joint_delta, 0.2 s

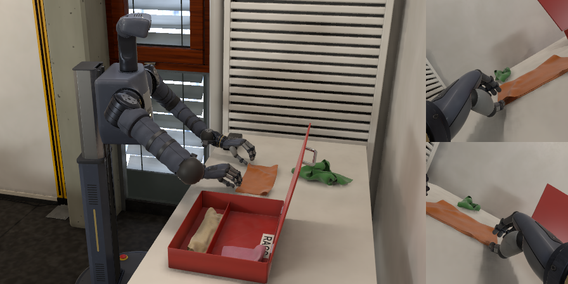R joints 60 29 -119 117 -32 -99 122, 475 -69 833, 68 10 -72, 73 -12 67, 20, tips 15 29 124, 21 64 126, 4 65 126, -13 65 121, -27 66 110. L joints 19 54 -57 112 -49 -28 107, 529 160 833, 60 -33 -73, -71 19 -67, 20, tips 15 -29 124, 21 -65 125, 4 -65 125, -12 -65 121, -28 -67 109. Torso joints 682. Base. Camera 482 -1881 1747, -5 92 -38, 100 6 0

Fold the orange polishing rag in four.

R475505519519484489475499t500499500i500500500m500499500r500499501l499500500 L498522484527500481506500t500500500i500500500m500500500r500500500l500500500 B500500500
